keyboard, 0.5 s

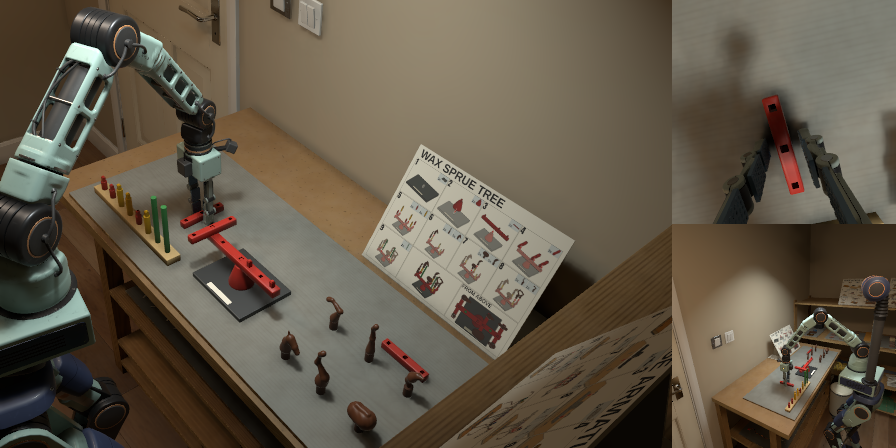R -241 1127 1401, 1 100 0, 69 -1 -72, 39. Base. Camera 1164, 5 63 77, 100 -8 0

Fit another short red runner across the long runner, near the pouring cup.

> f1 x39
